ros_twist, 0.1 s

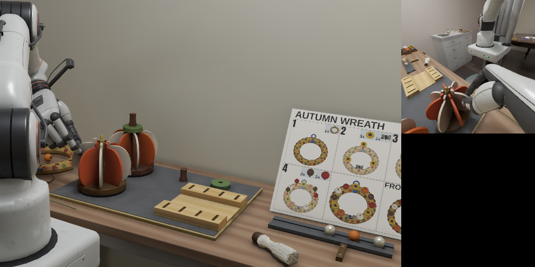R 543 257 933, 28 -52 -81, -88 -48 0, 0, tips 21 57 176, 23 79 178, 10 63 89, -14 60 80, -31 60 72. Base. Camera -471 -625 1365, 86 43 -27, 46 -89 5

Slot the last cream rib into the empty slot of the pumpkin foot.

twist: {linear: {x: -0.004, y: -0.005, z: -0.025}, angular: {x: 0.00, y: 0.00, z: 0.00}}
gripper: {position: 0.000}
thumb: {thumb_x: 0.000, thumb_y: 0.000, thumb_z: 0.000}
index: {index_x: 0.000, index_y: 0.000, index_z: 0.000}
middle: {middle_x: 0.000, middle_y: 0.000, middle_z: 0.000}
ring: {ring_x: 0.000, ring_y: 0.000, ring_z: 0.000}
little: {little_x: 0.000, little_y: 0.000, little_z: 0.000}
cmd_vel: {linear: {x: 0.000, y: 0.000}, angular: {z: 0.00}}
